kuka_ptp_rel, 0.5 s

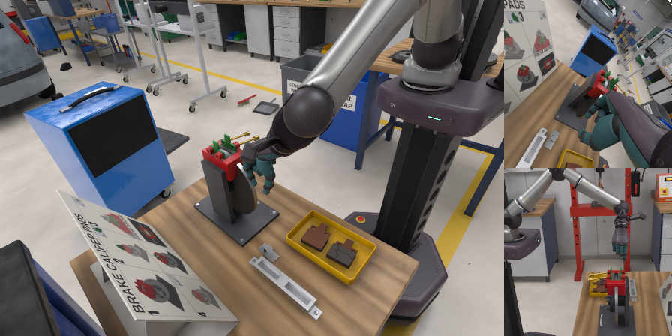R joints -14 50 -10 72 -33 63 110, 649 -31 1042, 2 -1 -100, 9 -100 1, 13, tips 15 27 124, 15 66 126, 6 44 74, -10 40 66, -21 39 59. Torso joints 792. Base. Camera 905 360 1450, -42 -68 -61, -81 58 -10

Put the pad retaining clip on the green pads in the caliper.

PTP_REL {A1 0.04, A2 15.49, A3 -0.13, A4 -5.51, A5 -0.40, A6 -6.10, A7 7.58}
